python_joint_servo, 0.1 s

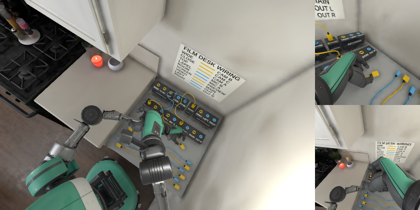R joints 136 7 -56 57 98 -84 62, 474 120 509, -20 64 -74, 95 30 0, 16, tips 15 25 124, 15 69 125, 6 43 74, -10 40 66, -22 39 59. L joints 109 26 -105 78 91 -26 64, 664 -56 44, -7 -66 -75, -100 10 0, 16, tips 15 -25 124, 15 -68 125, 7 -44 74, -10 -40 66, -21 -39 60. Torso joints 170. Base. Camera 400 -21 1028, 29 23 -93, 77 -63 8
right.servo_j([2.378, 0.128, -0.971, 1.001, 1.716, -1.474, 1.082])
right.gripper.move(0.016)
right.move_thumb(0.015, 0.025, 0.124)
right.move_index(0.015, 0.069, 0.125)
right.move_middle(0.006, 0.043, 0.074)
right.move_ring(-0.010, 0.040, 0.066)
right.move_little(-0.022, 0.039, 0.059)
left.servo_j([1.898, 0.457, -1.840, 1.368, 1.593, -0.449, 1.121])
left.gripper.move(0.016)
left.move_thumb(0.015, -0.025, 0.124)
left.move_index(0.015, -0.068, 0.125)
left.move_middle(0.007, -0.044, 0.074)
left.move_ring(-0.010, -0.040, 0.066)
left.move_little(-0.021, -0.039, 0.060)
torso.move(0.170)
base.move(0.000, 0.000, 0.000)

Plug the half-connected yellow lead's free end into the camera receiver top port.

right.move_little(-0.021, 0.039, 0.059)
left.servo_j([1.898, 0.452, -1.843, 1.368, 1.586, -0.446, 1.130])
left.move_middle(0.006, -0.043, 0.074)
left.move_ring(-0.010, -0.040, 0.065)
